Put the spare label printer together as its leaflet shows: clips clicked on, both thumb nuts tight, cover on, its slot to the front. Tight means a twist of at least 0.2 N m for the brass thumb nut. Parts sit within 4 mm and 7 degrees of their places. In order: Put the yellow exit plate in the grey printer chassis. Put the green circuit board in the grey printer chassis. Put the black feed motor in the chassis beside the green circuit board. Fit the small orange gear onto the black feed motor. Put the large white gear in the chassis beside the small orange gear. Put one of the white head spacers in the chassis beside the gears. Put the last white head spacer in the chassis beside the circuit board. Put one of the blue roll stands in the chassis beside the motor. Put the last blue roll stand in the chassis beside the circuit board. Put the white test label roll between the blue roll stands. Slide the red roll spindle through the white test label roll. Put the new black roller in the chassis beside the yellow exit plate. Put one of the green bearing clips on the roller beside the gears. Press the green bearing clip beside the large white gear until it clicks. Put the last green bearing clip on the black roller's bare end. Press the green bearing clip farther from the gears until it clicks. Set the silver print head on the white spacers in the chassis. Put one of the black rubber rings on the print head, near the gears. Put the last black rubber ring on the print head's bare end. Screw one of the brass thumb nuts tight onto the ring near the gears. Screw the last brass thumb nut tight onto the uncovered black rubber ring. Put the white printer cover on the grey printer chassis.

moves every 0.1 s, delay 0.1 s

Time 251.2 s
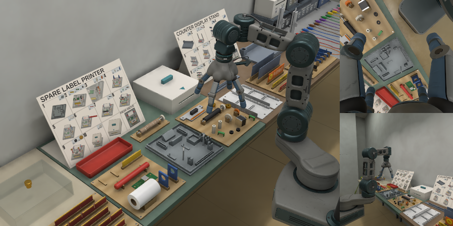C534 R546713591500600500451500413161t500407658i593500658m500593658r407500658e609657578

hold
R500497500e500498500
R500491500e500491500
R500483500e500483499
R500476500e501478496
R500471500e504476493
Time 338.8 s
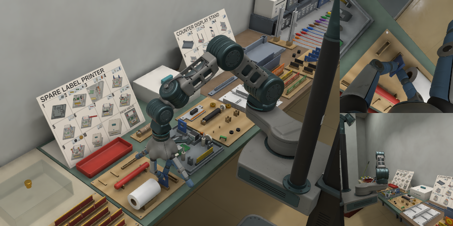C534 R494760538505600496435500424002t500491657i623500639m500512658r377500639e543657572

R500499500i493500505m500479487r507500505
R500497500i493500505m500479487r507500505
R500492500i493500505r507500505
R500487500i493500505r507500505
R500484510i493500505r507500505
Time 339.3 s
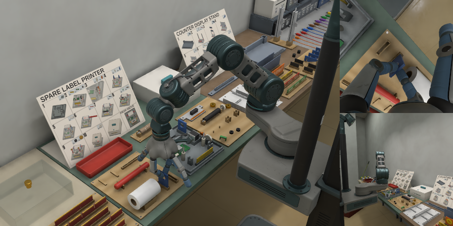C534 R494759538505600496435500424000t500492656i612500647m500511657r388500647e544656572

R499484528i493500504r507500504
R498488546499501500500i493500504r506500503
R498494556
R498499559500501500500i495500503r505500502
R497500560500502500500i496500502m500479486r505500502
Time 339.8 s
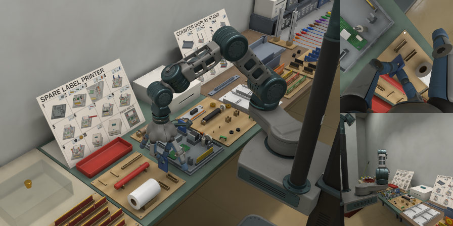C534 R493752554505600495435499424000t500492656i602500654m500511657r397500653e549652581

R497500560
R498500561500501501500
R498501556500501501500e507504525
R499502547e505507521
R499504532e501504513
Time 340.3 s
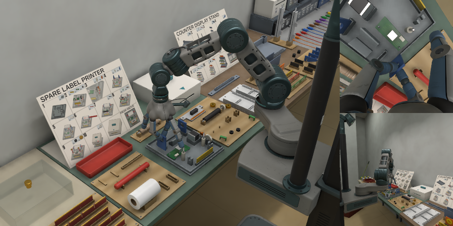C534 R492753588504600494433498426000t500492656i598500656m500511657r402500655e553653598

R499506515e499504506
R499505503e498503501
hold
hold
hold
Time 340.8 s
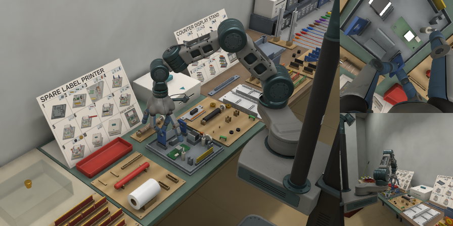C534 R492755594504600494433498426000t500492656i598500656m500511657r402500655e552654600

hold
R501500500500501500500
R501501500
R502503500499501500500
R501504500
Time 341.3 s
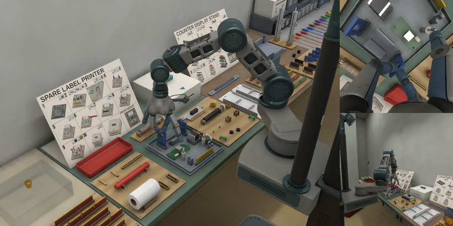C534 R492755594504600494432498427000t500492656i598500656m500511657r402500655e552654599

R500505501
R500505500
R500505500
R500505500
R500505500
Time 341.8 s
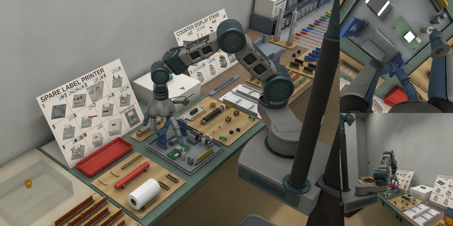C534 R492758594504600493432498427000t500492656i598500656m500511657r402500655e551655600

R500505500
R500505500t500513493i499500500m500478486r501500501
R500505500
R500503500
R500501500
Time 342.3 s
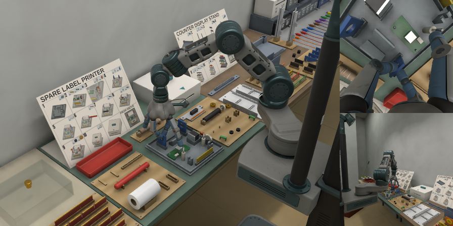C534 R492760594504600493432498427000t500492657i597500656m500511656r403500656e550656600

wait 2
Rt500507497m500489494
Rt500499500m500499500
Rt500498500m500502500
Rt500496500m500504500
Rt500488500i508500496m500511500r492500496
Rt500485500i517500490m500515500r485500491
Rt500489500i518500489m500509500r485500491
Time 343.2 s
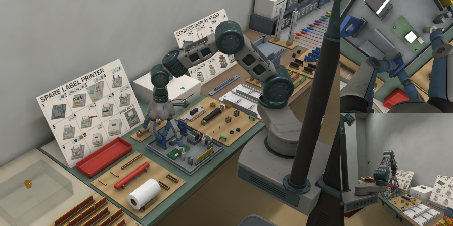C534 R492761594504600493432498427018t500482657i601500654m500519657r399500654e550656600

Ri517500488r486500490
R500500500i512500491r489500492
Rr491500493
R500495500i504500497r494500495
R500485499500501500500r495500496
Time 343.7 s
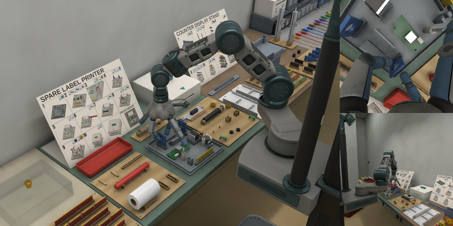C534 R492760594504600493432498427032t500475657i623500639m500525657r380500641e550656600

R498478487501508500500i501500499
R496477467502519500500
R493484449502530499500
R492492441502538498500
R492498441503542498500
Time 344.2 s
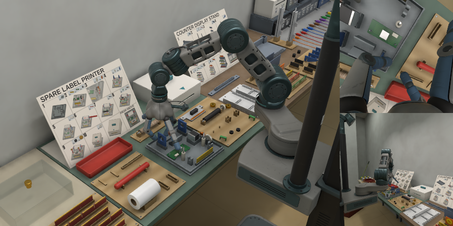C534 R490751579502600495412500453032t500475657i624500638m500525657r376500638e552652594

R493500443503544499500
R493500443502544500500
R492500443502544500500e487507470
R492500441502542500500e488510469
R492500440501539501500e485508466
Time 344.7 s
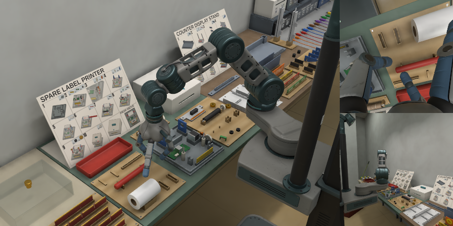C534 R486751549501600499405502531032t500475657i624500638m500525657r376500638e545653578

R493501447501530501500e488507470
R494503462500519501500
R497502479500510501500
hold
R500500499
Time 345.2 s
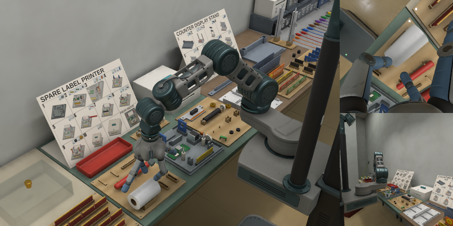C534 R483751528500600500425500566032t500475657i624500638m500525657r376500638e539657564

hold
hold
R499500498t500487500m500513500
R497501495t500478500m500522500
R494501490
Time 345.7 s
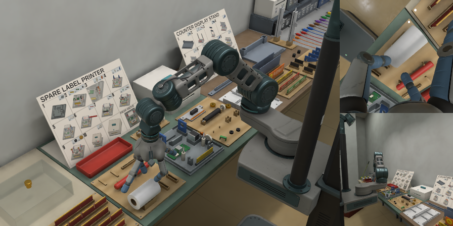C534 R483752527500600500424500566046t500467657i624500638m500532657r376500638e538657564

R492502487
R492505486
R492507487
R494511489
R495513492499500500500
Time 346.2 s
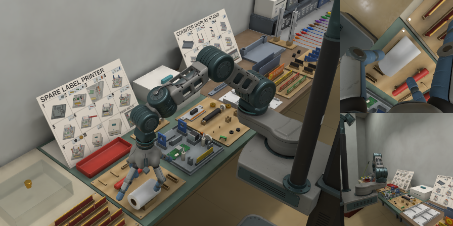C534 R479754521500600500424500565076t500453657i624500638m500547657r376500638e534660559

R497516495
R499516498
R500517499
R500516500
R500513501
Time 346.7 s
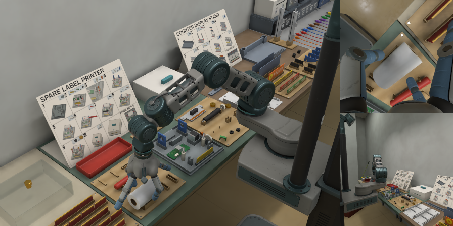C534 R478763519500600500424501565076t500453657i624500638m500547657r376500638e531665556

R500508501
R501504500
hold
hold
hold
Rt500512500m500489500
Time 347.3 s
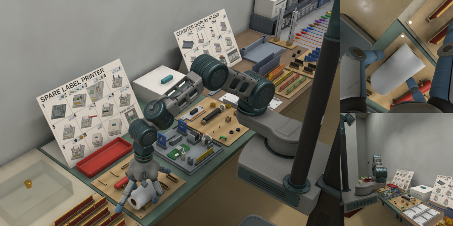C534 R478766519500600499424500565076t500453657i624500638m500547657r376500638e530666555

hold
Rt500512500m500489500
Rt500501500m500498500
Rt500508497i498500502m500487496r502500502
Rt500515493i495500504m500476490r505500505
Rt500519492i493500506m500470487r507500506
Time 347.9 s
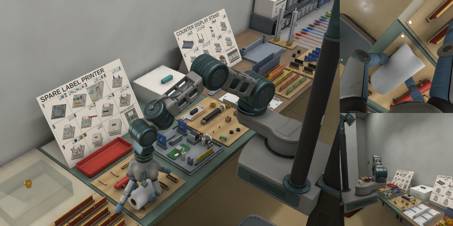C534 R478766519500600499424500565056t500463657i624500639m500538657r376500638e530666555

Ri493500506r507500506
R500498501t500519493i493500505m500470487r507500505
R500495501i493500505r507500505
R500490500i493500505r507500505
R500484500i493500505r507500505
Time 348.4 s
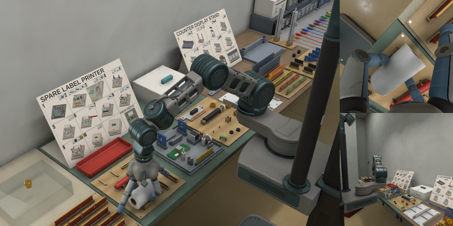C534 R478765519500600499424500565054t500465656i613500647m500537657r387500647e530666556

R502474508i493500505r507500505
R506463522
R511464539i499500500r501500500
R516475552i503500498m500469487r497500498
R518488559500501499500i503500498r498500498e526484538
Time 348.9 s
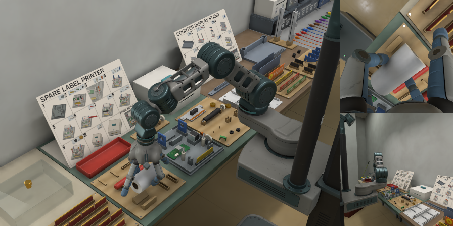C534 R480751528499600499424500565054t500465656i605500653m500537657r395500653e537657563

R518495562i498500501r502500501e525488537
R518498562i498500501e525490535
R518499562500501500500i498500501r505500503
R519500562i498500501
R519500563500501499500
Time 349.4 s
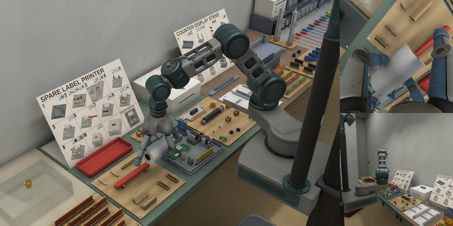C534 R489748560499600499425501566054t500465656i605500653m500537657r396500653e550650583

R518499562501501499500i497500501
R518499562
R518502562500501500500i497500501
R517506561i496500502
R514517546500501499500
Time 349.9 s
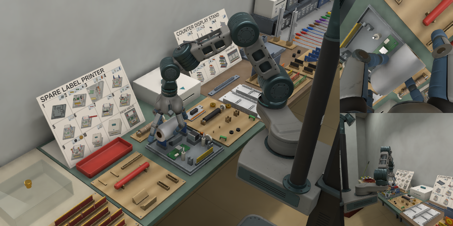C534 R499749593500600499426501567054t500465656i601500654m500537657r398500654e561647597

R507532522501501499500e493515509
R501535505e486514502
R500523499e490508499
R499509499
hold
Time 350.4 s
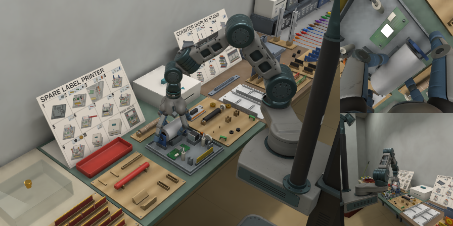C534 R503762605501600499427501568054t500465656i598500656m500537657r398500654e559652602

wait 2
R500500500
R499500500
R498501500
R499503499
R500504500
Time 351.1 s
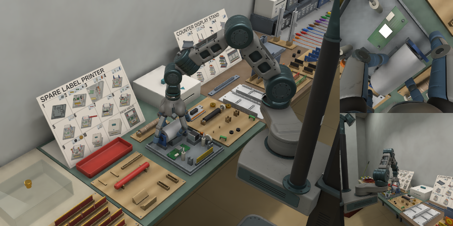C534 R502763605501600499427501568054t500465656i598500656m500537657r398500654e558652602

R501504500
R500503500500500501500
R500503500
R500499500
hold
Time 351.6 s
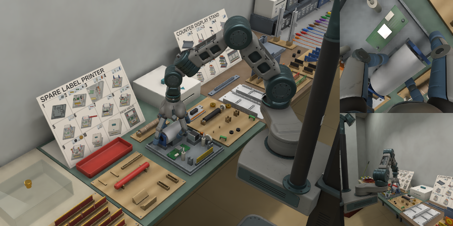C534 R502765605500600499427500568054t500465656i598500656m500537657r398500654e557653602

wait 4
Rt500517494m500470487
R500500500t500508498m500485495
Rt500499500m500501500
Rt500498500m500503500
Rt500496500m500504500
Rm500503500
Rt500497500i502500499r499500499
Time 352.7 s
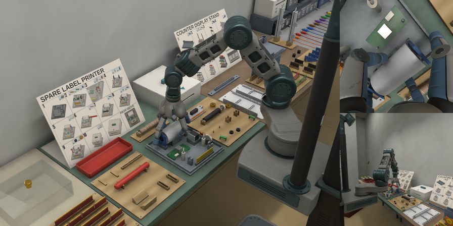C534 R502765605500600499427501568060t500462657i598500656m500540657r398500654e557653602

Rt500498500i514500492r488500493
Rt500498500i517500490m500501500r483500489
R500496500i517500489m500501500r484500488
R500490500t500498500i514500490r489500491
R500479500i510500492
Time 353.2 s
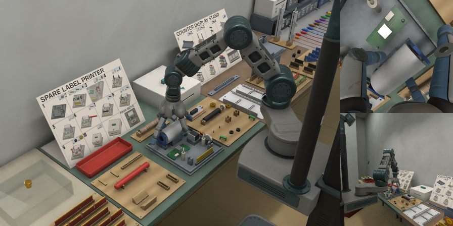C534 R502764605500600499427501568066t500458657i613500647m500543657r384500645e558653602

R501470500r496500496
R501469500i503500497
R500477500r498500498
R499487500
R500495500
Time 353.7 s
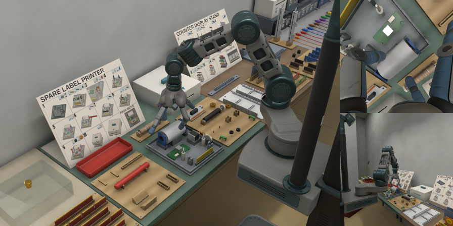C534 R502751605499600499427500568068t500456657i623500639m500543657r377500639e564648602

hold
hold
hold
Rt500497502i499500501m500504501r502500502
Rt500484504i491500507m500517504r509500508
Rt500471504i480500514m500534504r520500515
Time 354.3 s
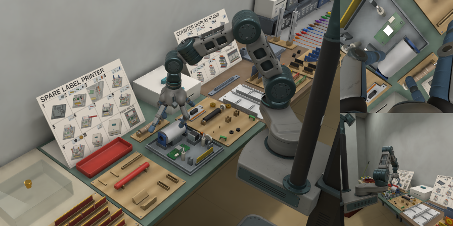C534 R502750605500600499427501568073t500454658i623500639m500545658r377500639e564647602

Rt500462500i474500516m500538500r526500516
Rt500467496i479500512m500534496r522500512
hold
hold
hold
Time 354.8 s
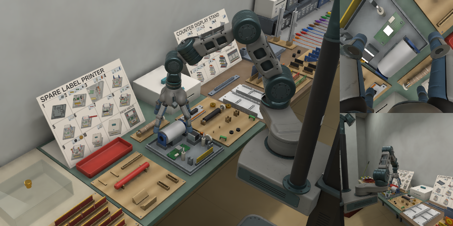C534 R502750605500600499427501568161t500408658i595500657m500591658r405500657e564647602

R499500499t500501500i497500500m500500499r502500500
R494498492500501500500t500512500i487500500m500488500r513500500
R488497483500503500500t500512500
R479498468500507500500t500511500i489500500m500488500r511500500
R470499456500511500500t500511500i489500500m500489500r511500500
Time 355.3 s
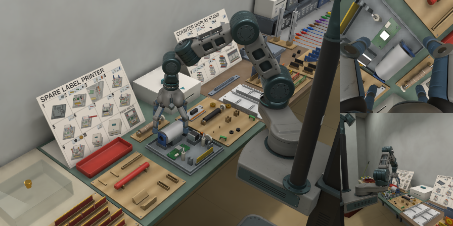C534 R499749600500600499429501570145t500419658i583500658m500582658r417500658e562647600

R465499450500514500500t500512500i489500500m500489500r512500500
R465500449500516500500t500511500i489500500m500489500r511500500
R466500449500517500500t500511500i489500500m500489500r511500500e469514475
R465500449500518500500t500511500i489500500m500489500r511500500
R465500448500518501500t500511500i489500500m500489500r511500500
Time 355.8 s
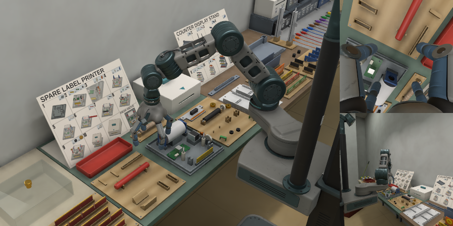C534 R481749574500600499451501587111t500436658i567500658m500566658r434500658e546652589

R464500448500518501500t500512500i489500500m500489500r511500500
R465501449500518501500t500512500i489500500m500488500r511500500
R466504450500517501500t500512500i488500500m500488500r512500500
R468513452500515501500t500512500i488500500m500488500r512500500
R471522458500512501500t500513500i487500500m500487500r513500500
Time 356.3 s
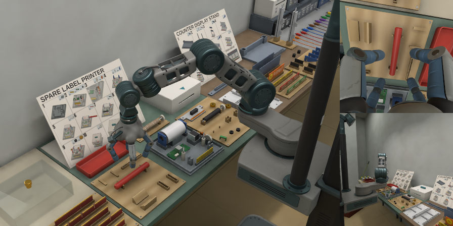C534 R462750547500600500482500598075t500455658i550500658m500549658r451500658e529661572

R481525473500508501500t500506500i487500500m500487500r513500500
R492522488500505501500t500505500i493500500m500494500r506500500e490516490
R498513498i494500500m500495500r506500500e498510499
Rt500504499i496500499m500495499r505500499
Rt500507498i490500497m500489497r511500497
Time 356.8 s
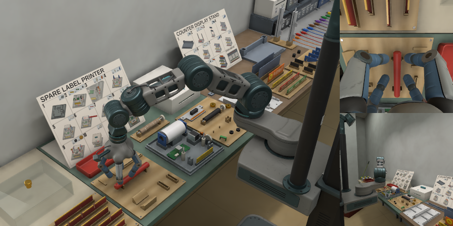C534 R456760537500600500493500600050t500466658i536500658m500535658r464500658e519671562

Rt500500499i498500500m500499500r501500500
R500501501t500498501
R500506501m500504501
R500512501
R499520501
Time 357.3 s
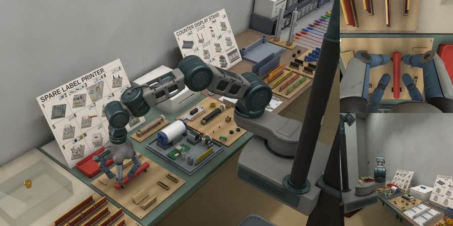C534 R455762537499600500493500600047t500467658i533500658m500533657r467500658e519671562

R499525501
R500520500
R500512500
R500505500
hold
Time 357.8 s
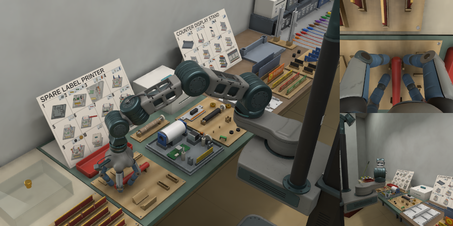C534 R455771537500600500493500600048t500467658i533500658m500533657r467500658e517676561

hold
hold
Rt500513500i488500500m500488500r512500500
hold
Rt500513500i487500500m500488500r513500500
Rt500505497i493500496m500494497r506500497
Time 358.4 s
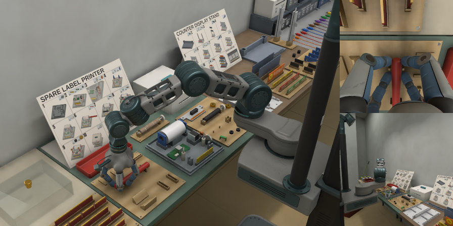C534 R455771537499600500493500600034t500474659i527500659m500527659r473500659e516676561

Rt500512492i481500489m500483490r517500490
Rt500519488i471500482m500472483r527500483
R500498500t500520489i470500482m500471483r528500483
R500496500i471500483
R501491501i471500484r527500485
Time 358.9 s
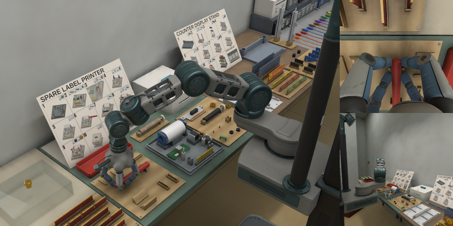C534 R455771537499600500493500600030t500476657i525500657m500525657r475500657e517676561

R501485502
R504479511500501499500
R510477528
R515481544500502500500
R518490553
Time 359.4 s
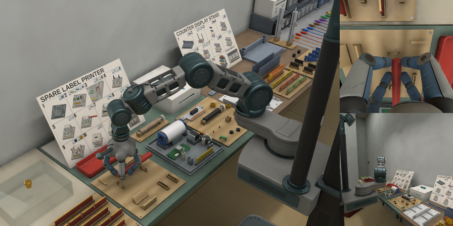C534 R458762545500600500494500600030t500476657i525500657m500525657r475500657e520670565

R518500549
R514507539500501499500
R509509525e507501515
R504508511e502506507
R501505502e500503501
